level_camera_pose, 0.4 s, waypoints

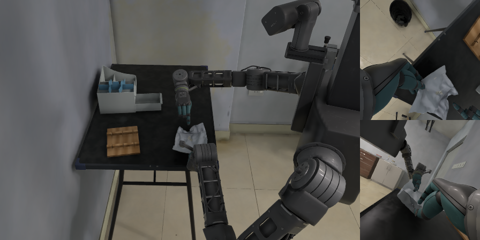R 51 896 1147, 13 82 -56, -6 -56 -83, 7, tips 15 31 124, 15 63 125, 7 44 75, -10 40 66. L 71 911 968, 7 26 96, 23 -94 23, 0, tips 18 -46 125, 22 -58 128, 5 -38 121, -13 -47 122. Base. Camera 1737, 1 61 79, 100 -2 0
R513724537513582444494444417007t500500500i500500500m500500500r500500500 L518728492507526596523406523000t500500500i500500500m500500500r500500500 B500500500

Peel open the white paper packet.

R518726534502581441487442420007i500501500 L518728492507524597523405522000t504455470i496535482m501505497
